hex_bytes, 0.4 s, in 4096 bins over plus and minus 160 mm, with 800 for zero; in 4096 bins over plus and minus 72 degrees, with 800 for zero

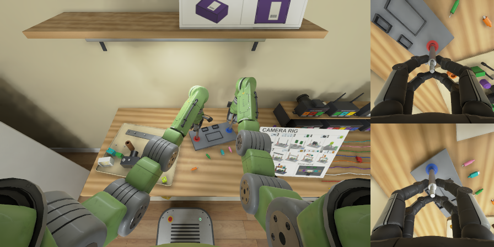R 290 640 527, -2 100 -1, -24 -2 -97, 9, tips 18 -12 145, 18 13 145, -18 5 143, -18 -4 142. L 61 640 464, 1 100 0, -53 1 -85, 9, tips 18 12 146, 18 -13 146, -18 -4 143, -18 6 143. Base. Head 0 52. Camera 1619, 0 79 61, 100 0 0

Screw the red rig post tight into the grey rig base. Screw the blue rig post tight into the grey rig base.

8487578008077F6D53FFF80080080080080080080080080080080080084D75880A7F7811D51FFF8008008008008008008007F480580080D80D800800800800800
